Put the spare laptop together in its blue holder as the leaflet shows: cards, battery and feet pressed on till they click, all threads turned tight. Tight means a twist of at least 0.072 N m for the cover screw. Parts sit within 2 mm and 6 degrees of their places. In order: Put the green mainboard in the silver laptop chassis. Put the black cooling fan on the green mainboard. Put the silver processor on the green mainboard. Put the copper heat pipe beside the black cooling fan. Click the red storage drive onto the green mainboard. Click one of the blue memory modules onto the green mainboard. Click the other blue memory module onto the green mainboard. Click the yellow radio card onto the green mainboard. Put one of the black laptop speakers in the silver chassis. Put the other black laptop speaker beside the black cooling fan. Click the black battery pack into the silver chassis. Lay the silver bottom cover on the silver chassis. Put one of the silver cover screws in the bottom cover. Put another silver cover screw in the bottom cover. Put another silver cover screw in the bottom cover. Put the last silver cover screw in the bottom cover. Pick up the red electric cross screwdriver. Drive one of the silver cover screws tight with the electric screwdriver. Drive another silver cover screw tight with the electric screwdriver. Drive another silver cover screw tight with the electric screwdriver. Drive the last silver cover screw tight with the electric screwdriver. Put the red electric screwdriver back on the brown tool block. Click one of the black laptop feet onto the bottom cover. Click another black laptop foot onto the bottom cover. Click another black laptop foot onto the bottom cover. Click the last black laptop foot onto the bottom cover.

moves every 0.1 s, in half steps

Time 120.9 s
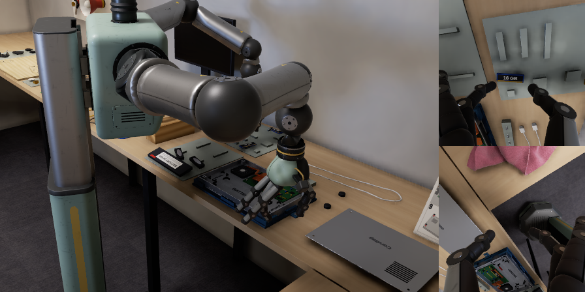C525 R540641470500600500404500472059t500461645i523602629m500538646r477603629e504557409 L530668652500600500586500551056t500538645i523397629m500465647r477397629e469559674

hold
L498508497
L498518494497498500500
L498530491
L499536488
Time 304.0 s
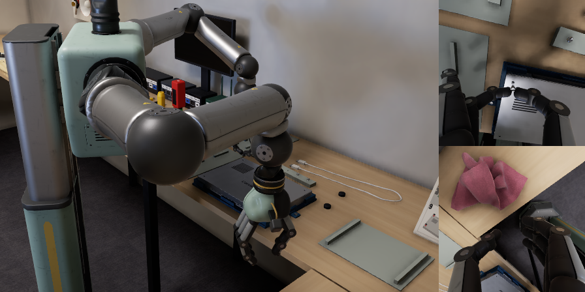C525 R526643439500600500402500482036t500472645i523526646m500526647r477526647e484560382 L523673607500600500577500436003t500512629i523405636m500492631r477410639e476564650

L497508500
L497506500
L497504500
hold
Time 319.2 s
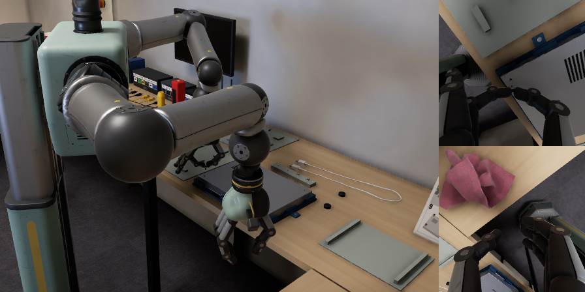C525 R516644439500600500402500482036t500472645i523526646m500526647r477526647e474559382 L491669576500600500599500517003t500512629i523409638m500492631r477410639e476567642

L490502497500496500500
hold
hold
hold
L498510501
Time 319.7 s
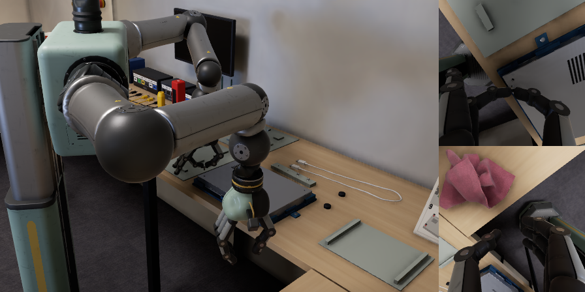C525 R516644439500600500402500482036t500472645i523526646m500526647r477526647e474559382 L490669576500600500598500518003t500512629i523409638m500492631r477410639e477568642

L498520501
L498520501
L498514501
L498508501
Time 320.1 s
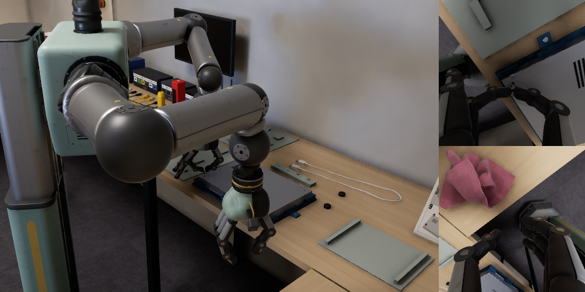C525 R516644439500600500402500482036t500472645i523526646m500526647r477526647e474559382 L490673576500600500598500518003t500512629i523409638m500492631r477410639e477571641

L498506501
L497504500
hold
hold
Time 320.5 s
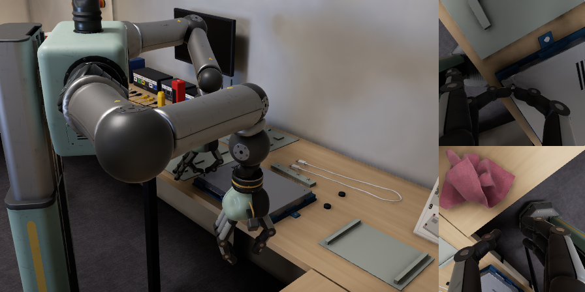C525 R516643439500600500402500482036t500472645i523526646m500526647r477526647e474559382 L490675576500600500598500518003t500512629i523409638m500492631r477410639e477571641

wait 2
L498500501
L498502501
L498504501
hold
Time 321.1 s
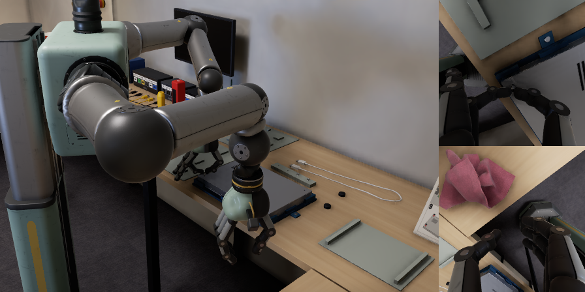C525 R516644439500600500402500482036t500472645i523526646m500526647r477526647e474559382 L490675576500600500598500518003t500512629i523409638m500492631r477410639e477572641

L498502501
L498502501
L500502503
hold
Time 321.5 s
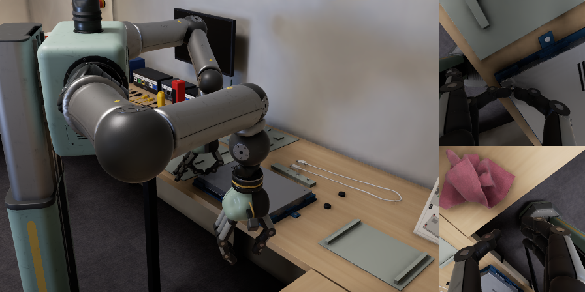C525 R516643439500600500402500482036t500472645i523526646m500526647r477526647e474559382 L490676576500600500598500518003t500512629i523409638m500492631r477410639e477572641

L497504502
L497506502
L498506501t500497498m500503500r500499499
L498508501
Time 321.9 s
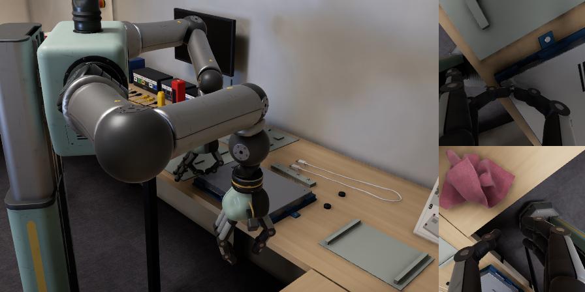C525 R515643439500600500402500482036t500472645i523526646m500526647r477526647e474559382 L490676576500600500598500518003t500512629i523409638m500491630r477410639e477572641

hold
hold
hold
hold
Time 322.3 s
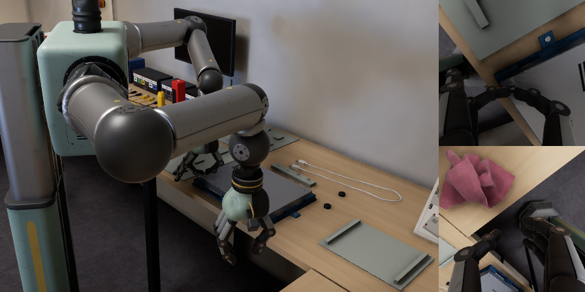C525 R516644439500600500402500482036t500472645i523526646m500526647r477526647e474559382 L490676576500600500598500518003t500512628i523409638m500491630r477409638e477572641

L497504502
L497502502
L497500502
hold
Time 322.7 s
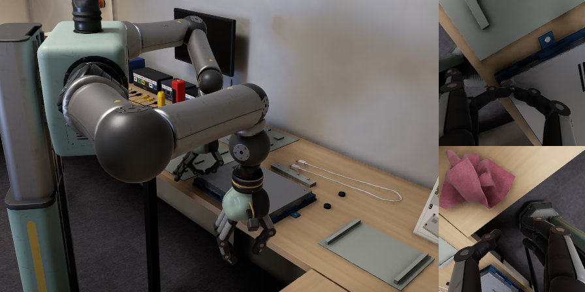C525 R516644439500600500402500482036t500472645i523526646m500526647r477526647e474559382 L490676576500600500598500518003t500512629i523409638m500491631r477409638e477572641

L498498501
hold
L498498501
hold
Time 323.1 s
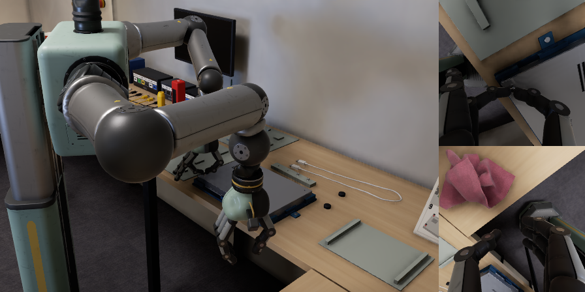C525 R516643439500600500402500482036t500472645i523526646m500526647r477526647e474559382 L490676576500600500598500518003t500512629i523409638m500491631r477409638e477572641

hold
hold
hold
Lt500498499m500504498
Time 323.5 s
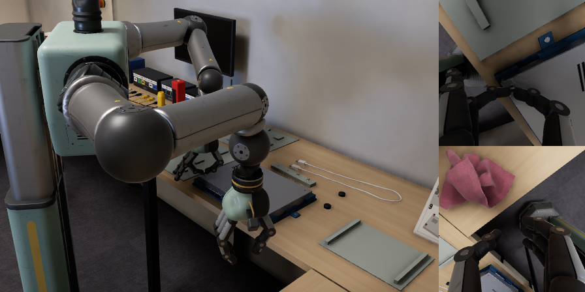C525 R516643439500600500402500482036t500472645i523526646m500526647r477526647e474559382 L490675576500600500598500518003t500511629i523409638m500491632r477409638e477572641

hold
hold
hold
hold
L497498500
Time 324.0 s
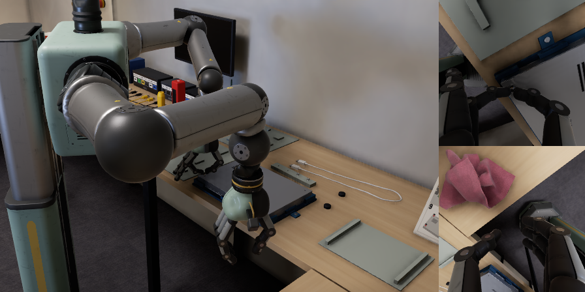C525 R516643439500600500402500482036t500472645i523526646m500526647r477526647e474559382 L490675576500600500598500518003t500512629i523409638m500491632r477409638e477572641

hold
L497498500
L497500500t500499499m500505497
hold
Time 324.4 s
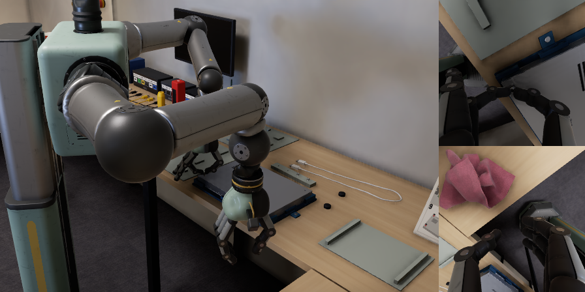C525 R516643439500600500402500482036t500472645i523526646m500526647r477526647e474559382 L490675576500600500598500518003t500512629i523409638m500491632r477409638e477572641

L497502500
L498504501
L501504502
hold
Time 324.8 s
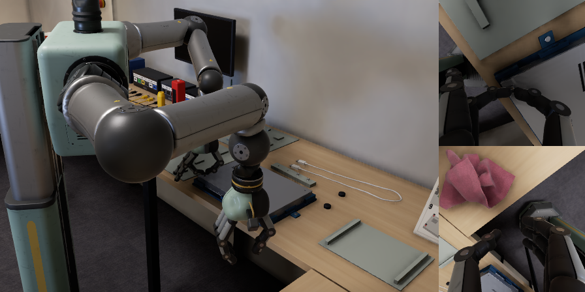C525 R516643439500600500402500482036t500472645i523526646m500526647r477526647e474559382 L491676576500600500598500518003t500513629i523409638m500492630r477409638e477572641

L501504502
hold
L500506503
L498508501
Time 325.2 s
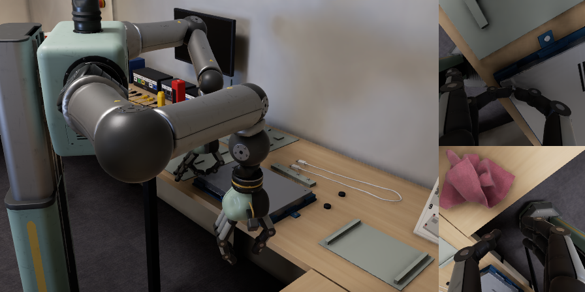C525 R515643439500600500402500482036t500472645i523526646m500526647r477526647e474559382 L491676576500600500598500518003t500513628i523409638m500492630r477409638e477572641

hold
hold
hold
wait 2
L497504502
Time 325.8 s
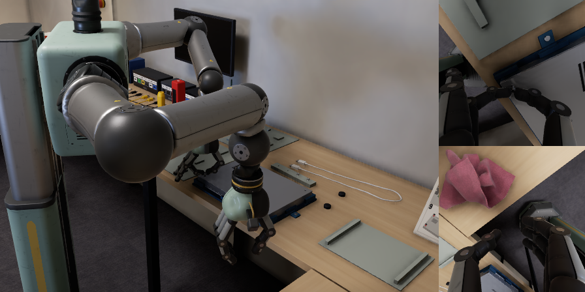C525 R515644439500600500402500482036t500472645i523526646m500526647r477526647e474559382 L491676576500600500598500518003t500513628i523409638m500492630r477409638e478573641

L497502502
L498500501
L498498501
L498498501
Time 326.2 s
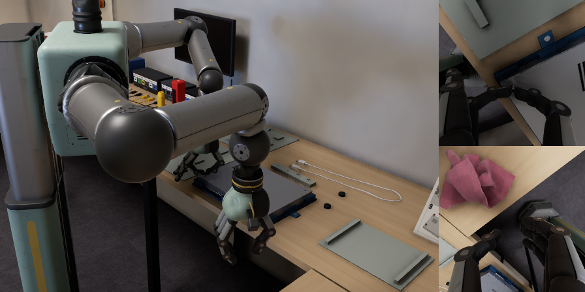C525 R516644439500600500402500482036t500472645i523526646m500526647r477526647e474559382 L491676576500600500598500518003t500513629i523409638m500492630r477409638e478572641

L498498501
hold
hold
hold
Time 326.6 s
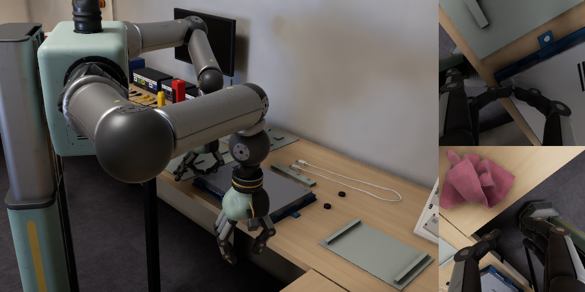C525 R516643439500600500402500482036t500472645i523526646m500526647r477526647e474559382 L491676576500600500598500518003t500513629i523409638m500493630r477409638e477572641

hold
L497498502
L496496501
L496498501
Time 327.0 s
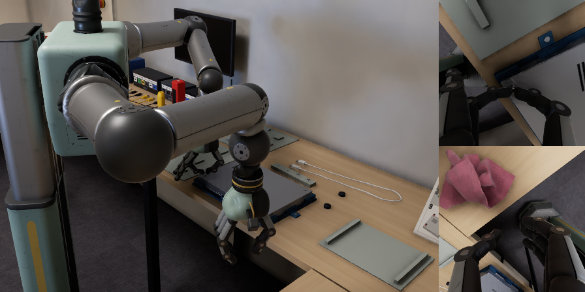C525 R516643439500600500402500482036t500472645i523526646m500526647r477526647e474559382 L491675576500600500598500518003t500513629i523409638m500493630r477409638e477572641

hold
L498502501
L498504501
hold
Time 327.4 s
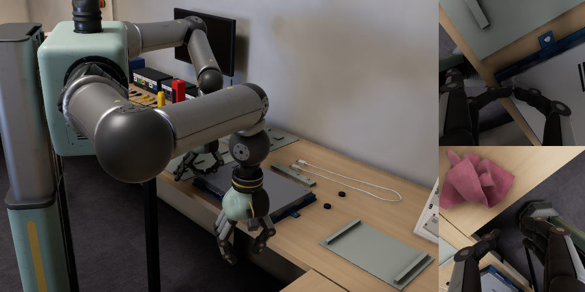C525 R516643439500600500402500482036t500472645i523526646m500526647r477526647e474559382 L491676576500600500598500518003t500513629i523409638m500493630r477409638e477572641

L497502502
L500504503
L498506501
L498508501
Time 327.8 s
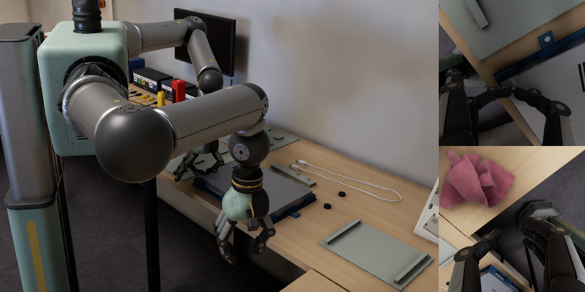C525 R515643439500600500402500482036t500472645i523526646m500526647r477526647e474559382 L491676576500600500598500518003t500513628i523409638m500492630r477409638e477573641

L497508502
L497508502
hold
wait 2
L497506502
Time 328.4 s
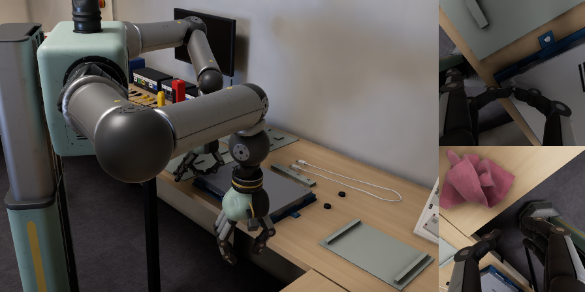C525 R516644439500600500402500482036t500472645i523526646m500526647r477526647e474559382 L491676576500600500598500518003t500513628i523409638m500492630r477409638e477573641

L497504502
L497502502
L498500501
L498498501
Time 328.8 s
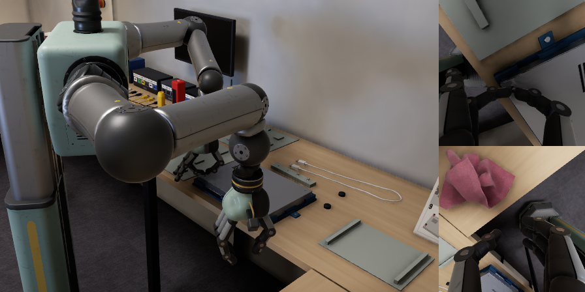C525 R516644439500600500402500482036t500472645i523526646m500526647r477526647e474559382 L491676576500600500598500518003t500513628i523409638m500492630r477409638e477573641

hold
hold
hold
hold
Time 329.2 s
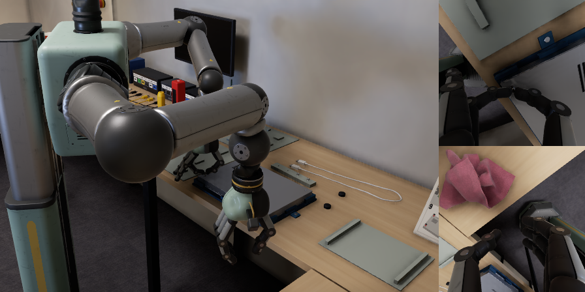C525 R516643439500600500402500482036t500472645i523526646m500526647r477526647e474559382 L491676576500600500598500518003t500513629i523409638m500492630r477409638e477573641

hold
hold
L497498500
hold
L499498498
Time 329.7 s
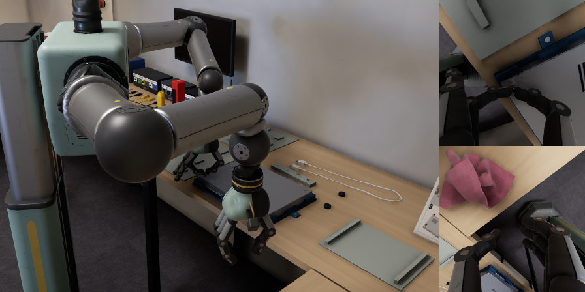C525 R516643439500600500402500482036t500472645i523526646m500526647r477526647e474559382 L490676576500600500598500518003t500513629i523409638m500493631r477409638e477573641

L499500498
L498502501
L498504501
hold
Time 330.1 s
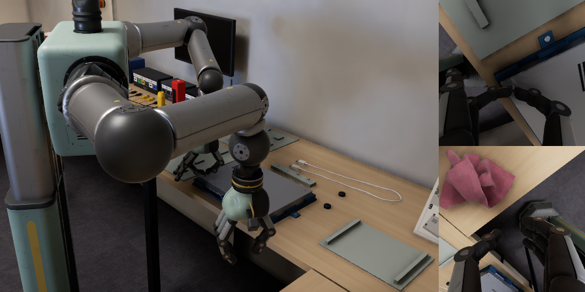C525 R516643439500600500402500482036t500472645i523526646m500526647r477526647e474559382 L491676576500600500598500518003t500513629i523409638m500493630r477409638e477573641

L498504501
L497506502
L497508502
L498510501
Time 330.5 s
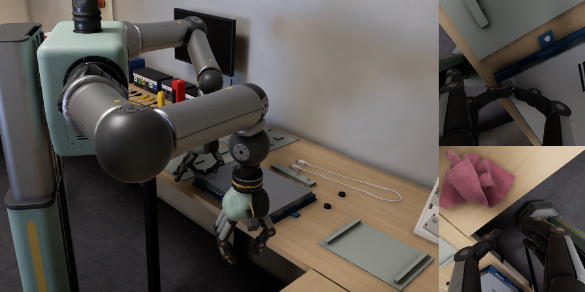C525 R516643439500600500402500482036t500472645i523526646m500526647r477526647e474559382 L491676576500600500598500518003t500513628i523409638m500492630r477409638e477573641

L498510501
hold
hold
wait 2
L497506502
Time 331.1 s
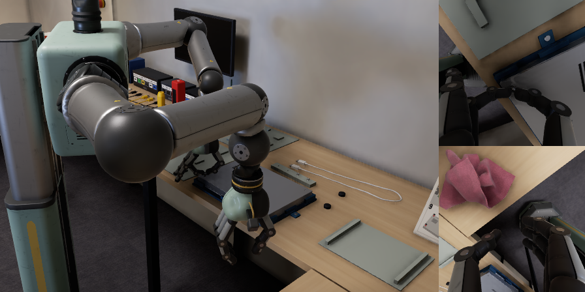C525 R515644439500600500402500482036t500472645i523526646m500526647r477526647e474559382 L491676576500600500598500518003t500513628i523409638m500492629r477409638e477573641

L497504502
L497502502
hold
L497500502
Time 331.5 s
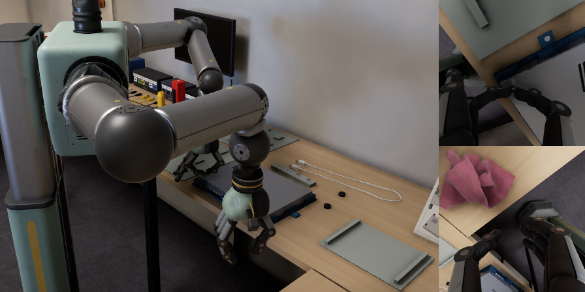C525 R516644439500600500402500482036t500472645i523526646m500526647r477526647e474559382 L491676576500600500598500518003t500513628i523409638m500492630r477409638e477573641

hold
L497500500
hold
hold
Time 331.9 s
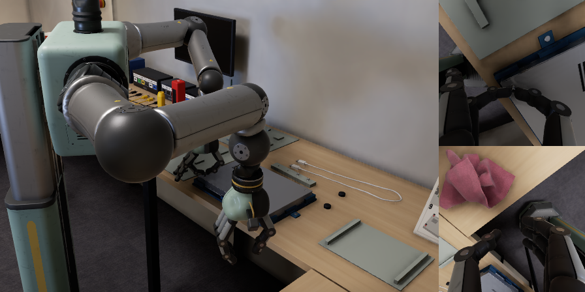C525 R516643439500600500402500482036t500472645i523526646m500526647r477526647e474559382 L491676576500600500598500518003t500513629i523409638m500492630r477409638e477573641

hold
hold
L496500501
L496498501e503492498
hold
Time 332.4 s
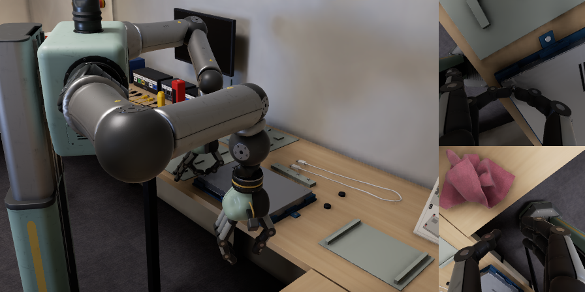C525 R516643439500600500402500482036t500472645i523526646m500526647r477526647e474559382 L490676576500600500598500518003t500513629i523409638m500493630r477409638e478572641

L497498500
hold
L497500500
L498502501
